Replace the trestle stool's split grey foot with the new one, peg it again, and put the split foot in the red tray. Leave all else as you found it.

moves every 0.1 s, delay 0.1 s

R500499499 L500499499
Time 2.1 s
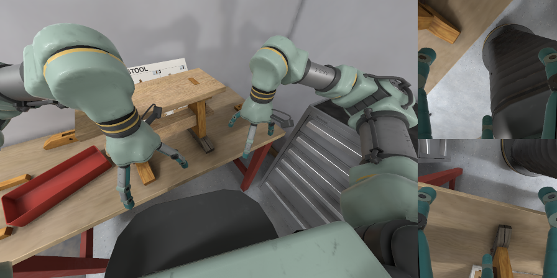C548 R537590331500600500402500479142t500418647i571541647m429541647e603550321 L466580292500600500598500521142t500582647i571459647m429459647e398536296

R500497499 L500497499
R500492499e499494501 L500492499e499494499
R499485499e499487501 L499485498e499487499
R499477498e499479501 L499478498e499480499
R499471498e498474501 L499471498e499474499
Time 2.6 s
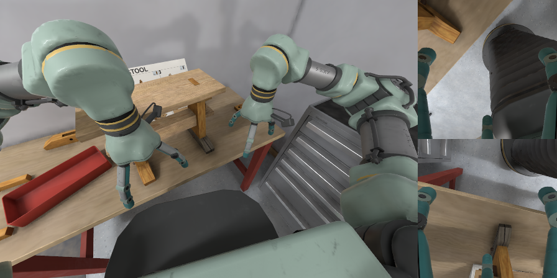C549 R537589331500600500402500479142t500418647i571541647m429541647e603549321 L466579292500600499598500521142t500582647i571459647m429459647e398535296

R499469498e499472501 L500470498e499472499
R500470499e499473501 L500471499e499473499
R500472499e499474501 L500473499e499475499
R500474499e499476501 L500475499e499477499
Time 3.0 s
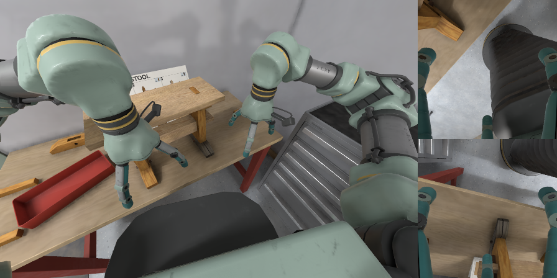C548 R537588331500600500402500479142t500418647i571541647m429541647e603547321 L466578292500600500598500521142t500582647i571459647m429459647e398533296

R499477499e499478501 L499477499e499479500
R499475498e499476501 L499474499e499476500
R499473498e499474501 L499472498e499474500
R500470498e499472501 L500470498e499472499
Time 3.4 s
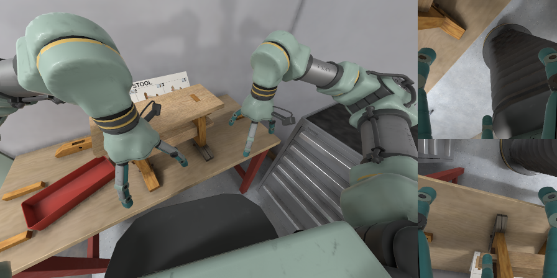C549 R537588331500600500402500479142t500418647i571541647m429541647e603548321 L466578292500600499598500521142t500582647i571459647m429459647e398534296

R500472499e499474501 L500473498e499475499
R500475499e499477501 L500476499e499477499
R499477499e499478501 L500477499e499479500
R499477499e499478501 L499477499e499478500
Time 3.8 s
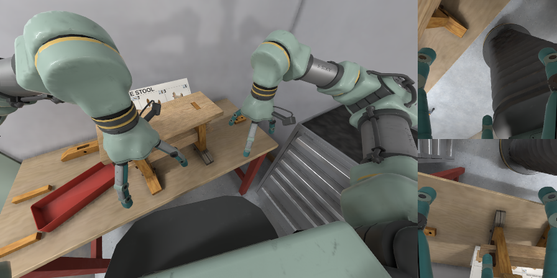C548 R537588331500600500402500479142t500418647i571541647m429541647e603547321 L466577292500600499598500521142t500582647i571459647m429459647e398533296

R499475499e499476501 L499475498e499476500
R499475498e499475501 L499476498e498476500
R500479498e500479500 L500480498e498480500
R500487498e500487500 L500487498e499488500
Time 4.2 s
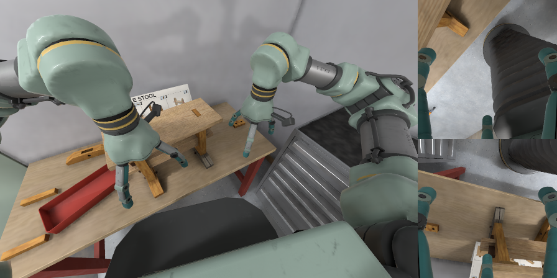C549 R537589331500600500402500479142t500418647i571541647m429541647e603549321 L466578292500600500598500521142t500582647i571459647m429459647e398535296

Le499495500
hold
hold
hold
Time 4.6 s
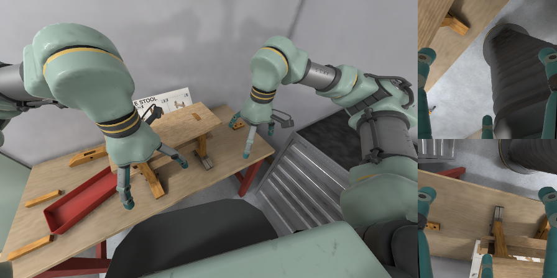C548 R537590331500600500402500479142t500418647i571541647m429541647e603549321 L466579292500600499598500521142t500582647i571459647m429459647e398536296

hold
B500500501
B500502508
B500505520
B499509532
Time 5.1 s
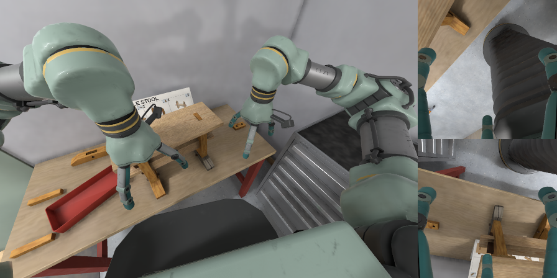C549 R536590331500600500402499479142t500418647i571541647m429541647e602549321 L466579292500600499598500521142t500582647i571459647m429459647e397536296

B499512543
B499514554
B498516563
B498518569
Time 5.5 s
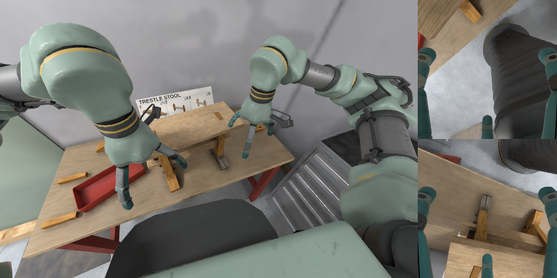C549 R536590331500600500402500479142t500418647i571541647m429541647e603549321 L466579292500600499598500521142t500582647i571459647m429459647e398536295

B498519574
R500498498 B498520577
B497521578
B497520576
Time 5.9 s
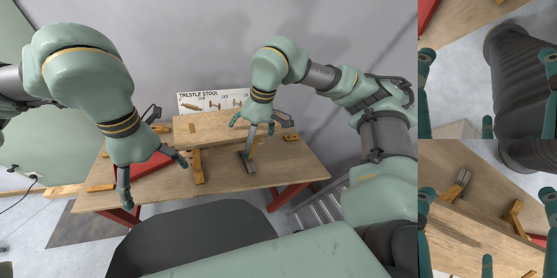C549 R537590330500600500402500479142t500418647i571541647m429541647e603549320 L466579292500600499598500521142t500582647i571459647m429459647e398536296

B498519572
B499517567
L501499499 B499516560
B498513550
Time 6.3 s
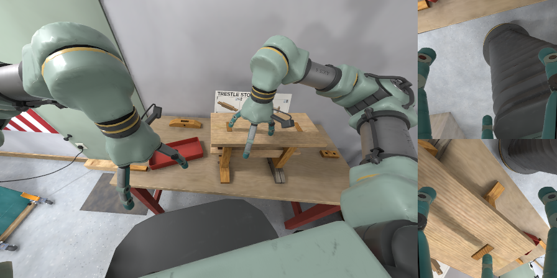C548 R537590331500600500402500479142t500418647i571541647m429541647e604549321 L466579292500600500598500521142t500582647i571459647m429459647e399536296

B499510539
B499507528
B500504516
B501502508
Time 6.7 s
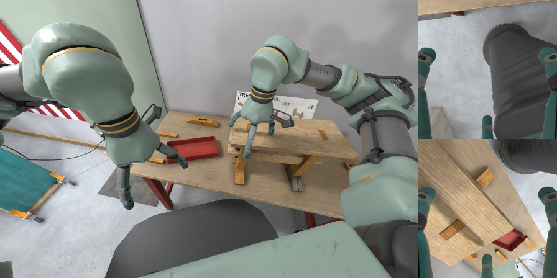C548 R537590331500600500402500479142t500418647i571541647m429541647e604549321 L466579292500600500598500521142t500582647i571459647m429459647e399536296

B503501510
B506502520
B509504533
B512506545
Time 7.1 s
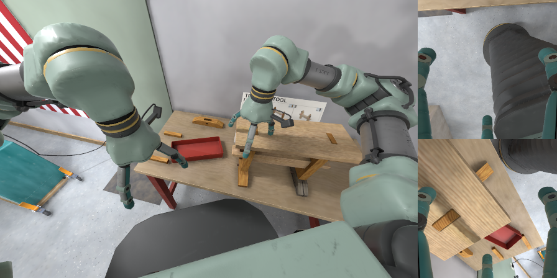C548 R536590331500600500402500479142t500418647i571541647m429541647e604549320 L466579292500600500598500521142t500582647i571459647m429459647e398536297

B515507555
B517508563
B519508570
B520509575
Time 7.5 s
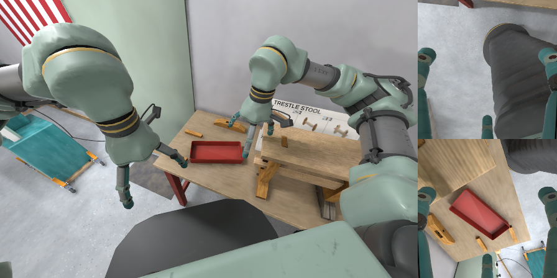C549 R536590331500600500402500479142t500418647i571541647m429541647e606549317 L466579292500600499598500521142t500582647i571459647m429459647e400536297

B520510577
B520510577
B520510576
B520509574
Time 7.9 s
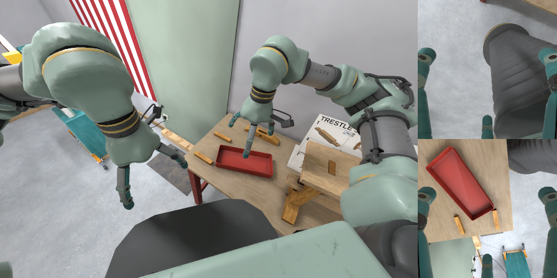C549 R537590331500600500402500479142t500418647i571541647m429541647e607549316 L466579292500600499598500521142t500582647i571459647m429459647e401536298

B518508568
B516507560
B514507551
B512505542
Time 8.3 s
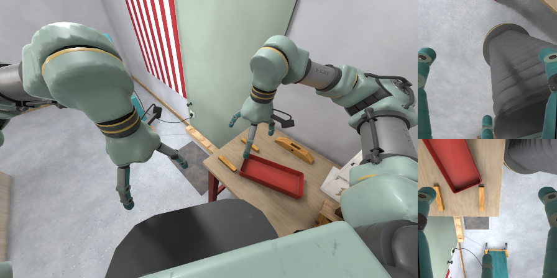C549 R537590330500600500402500479142t500418647i571541647m429541647e606549317 L466579292500600499598500521142t500582647i571459647m429459647e401536297

B508503530
B505502518
hold
hold
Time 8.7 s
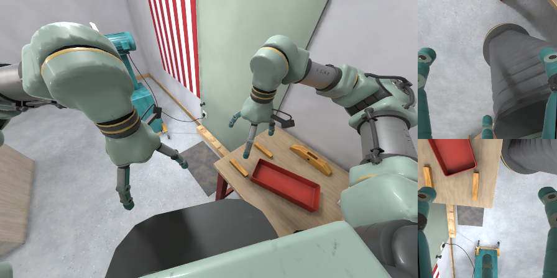C549 R537590330500600500402500479142t500418647i571541647m429541647e604549320 L466579292500600500598500521142t500582647i571459647m429459647e399536296

hold
hold
hold
hold
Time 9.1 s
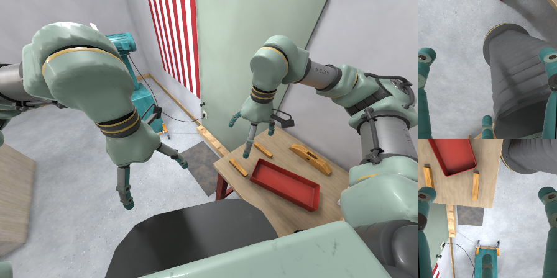C548 R537590331500600500402500479142t500418647i571541647m429541647e603549321 L466579292500600500598500521142t500582647i571459647m429459647e398536296

hold
hold
hold
R512495501500500504500t500501501i498499501m502499501 L494500501501500498500t500498500i499501500m501501500
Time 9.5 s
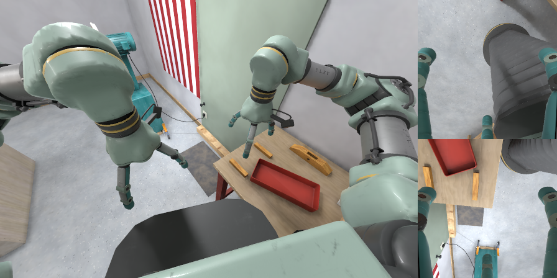C548 R537590331500600500402500479142t500418647i571541647m429541647e603549321 L466579292500600499598500521142t500582647i571459647m429459647e398536296

R526491504501501509500t500507502i492495503m508495503 L488500505501500495500t500493502i491505503m509505503
R546488508501502517500t500504501i495497502m505497502 L479501511502499492500t500497500i497502500m503502500
R561487510501503523500t500512503i484491504m516491504 L473502514503499489500t500496500i497502500m503502500
R570487510500504527500t500500499i501501499m499501499 L468503516503498487500t500498499i499500499m501500499
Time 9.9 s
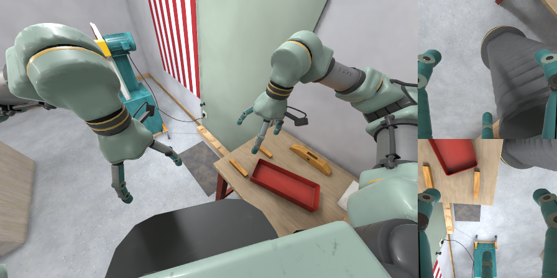C549 R546587333488599500403488480136t500423648i565538649m435538649e613551314 L462580294506600501597494522137t500577647i566462648m434462648e393538292

R573489510501505529500t500507501i490495502m510495502 L466504515503498486500t500497499i498501499m502501499
R569490510503507530500t500496497i507504496m493504496 L465506513504498485500t500497499i497501499m503501499
R563492511504509530500t500502500i497498500m503498500 L466508510504498484500t500496500i497502500m503502500
R555493512506511530500t500514501i483490501m517490501 L469510506505497485500t500496500i496502500m504502500
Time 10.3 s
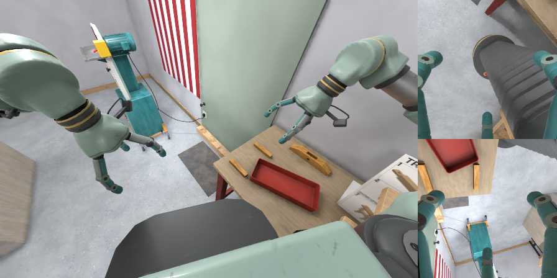C548 R568584337456590503411456485126t500427648i560535649m440535649e634555287 L451582300522597505595477523131t500574646i563463647m437463647e377546279

R549495513507513529500t500502499i501500498m499500498 L472511503505497485500t500493500i496503500m504502500
R543497514507515528500t500502499i503502499m497502499 L475512499505496485500t500494500m504502500
R537500515507516528500t500504499i500500499m500500499 L477513497505496485500t500495500i496502500m504502500
R531503516507518527500t500499499i502501498m498501498 L479514495505496485500t500494500i496502500m504502500
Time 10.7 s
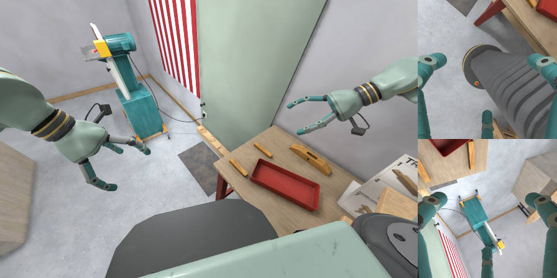C548 R585583343428566519432427493119t500433648i558534649m442534649e643550263 L442586302541590511587457525118t500566646i559466647m441466647e364558259

R526505518507519526500t500505500i492495500m508495500 L481515495505496485500t500492500i493504500m507504500
R521507521507521524500t500497499i505503498m495503498 L483516494505495485500t500497501i491505501m508505501
R517508523507522523500t500500499i502501498m498501498e502506490 L485516494505495485500t500489501i480512500m520512500
R513509526506524522500t500498499e502510495 L487516494505495485500t500499500i496502500m503502500
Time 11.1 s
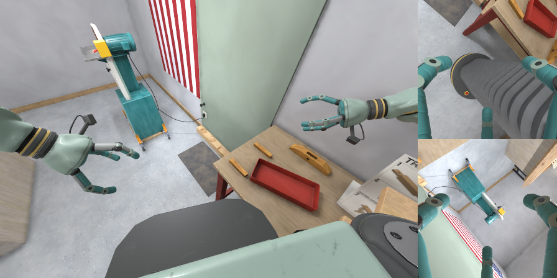C548 R593584350419541541454411499115t500434647i557533647m443533647e644549257 L437591301555581519577442527099t500559647i549472647m451471647e358564241

R510509529505525521500t500501499i499500499m501500499 L488517494504495485500t500494499i498501499m502502499
R507509534503527520500t500505501i496498501m504498501 L490517494504494486500t500504499i498501499m502501499
R505511538501528518500t500502500i499500500m501499500 L491517495505494486500t500493500i483510497m517510497
R504510543498529515500t500505501i494497501m506497501 L493518496505493486500t500498500i497502500m503502500
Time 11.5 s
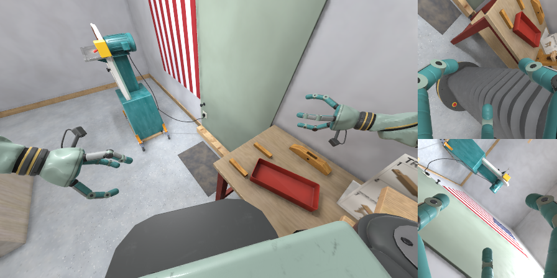C548 R596587361425522562475403504111t500437647i555532647m445532647e644552256 L434596300565571525566430528090t500556647i544474647m456474647e357565229

R504510547495529513500t500501500i498499500m502499500 L495518497505493486500t500492500i499501500m502501500
R505513547490528509500t500504500i493495500m507496500 L497519497505493486500i498501500m502501500
R506517542485526507500t500513499i482489499m518490499 L498518498505493487500t500489499i485509497m515509497
R505516529486519504500t500499500i499499500m501499500 L499514499504494490500t500495500i498501500m502501500
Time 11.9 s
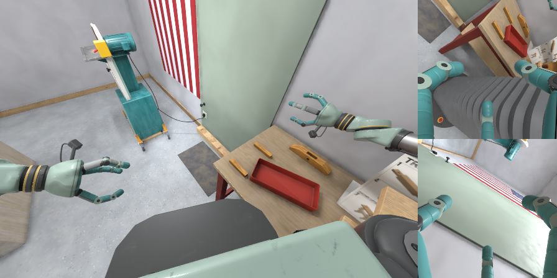C548 R599591377446518582491402516102t500440647i550529647m450529647e643555262 L433602299574558534551419528074t500549647i537479646m463478646e357563218

R503511516490512502500t500510499i489494499m511494499 L500509499502496493500t500495500
R501507508494506501500t500494500i509506500m491505500 L500505499
R501505505496504500500 L501503499501499498500t500499500
R501505504496503500500t500494500i509505500 L501502500501499498500
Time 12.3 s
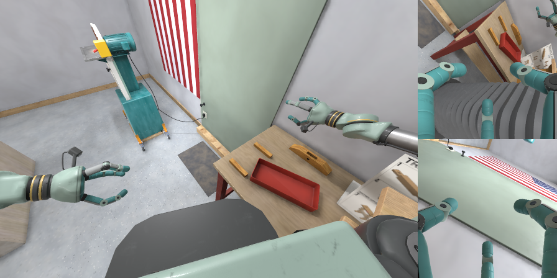C548 R600596383458527586497404528089t500445647i544526647m455526647e642556267 L433605299576552539544414528068t500543646i536479646m464479646e357562215

R501505504496503500500 L501503500501498498500
R501506504496503500500 L500503500501498498500
R501506504496503500500 L500503499501499498500
R502506503496503500500 L501502499501499498500
